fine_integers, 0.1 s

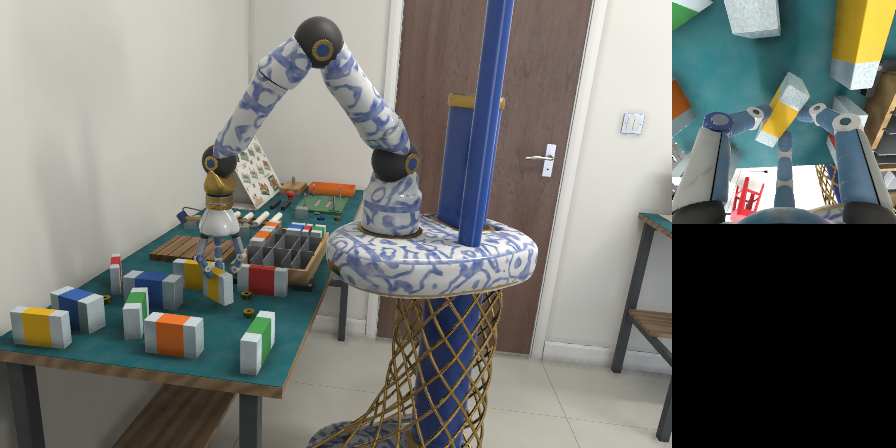R 459 -85 894, 1 0 -100, -94 -35 -1, 32, tips 0 -24 147, 19 13 146, -20 13 145. Base. Camera 732 1012 1342, -44 -85 -28, -89 45 5
45863,-8467,89382,-25749,17871,-188,3176,0,-2442,14669,1932,1297,14561,-2001,1315,14527,0,0,0

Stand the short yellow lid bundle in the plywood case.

44862,-9635,93467,-25543,18172,-193,1661,0,-1496,14288,1485,658,14342,-1606,621,14322,4,-2,0
